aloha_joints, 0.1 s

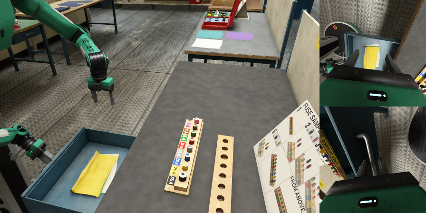R joints -4 10 -84 73 -55 -70 20, 221 11 716, 73 -3 -68, -68 3 -73, 32. L joints 20 43 -50 114 42 -91 -41, 427 229 952, 1 0 -100, 100 -4 1, 81. Torso joints 886. Base. Camera 940 -680 1555, -21 82 -54, 97 23 -3
[0.343, 0.751, -0.868, 1.987, 0.733, -1.592, -0.710, 0.74, -0.074, 0.177, -1.459, 1.266, -0.959, -1.214, 0.351, 0.29, 0.886, 0.000, 0.000, 0.000]

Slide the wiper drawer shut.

[0.344, 0.751, -0.868, 1.987, 0.733, -1.592, -0.710, 0.74, -0.074, 0.179, -1.458, 1.269, -0.956, -1.214, 0.347, 0.00, 0.886, 0.000, 0.000, 0.000]
